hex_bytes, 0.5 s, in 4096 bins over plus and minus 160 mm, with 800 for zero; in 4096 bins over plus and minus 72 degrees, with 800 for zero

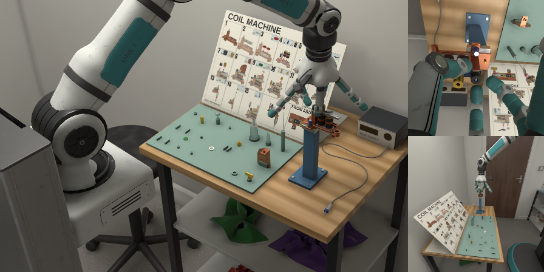R 216 927 1368, 0 100 9, -4 -9 100, 28, tips 0 -22 146, 113 -36 129, 13 18 147, -13 19 147, -112 -36 130. Base. Camera 1162, -4 59 81, 100 6 0

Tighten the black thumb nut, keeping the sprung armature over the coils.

800800800800800800ECC8008688028008008007C77967FE8477977F4810809810800800800
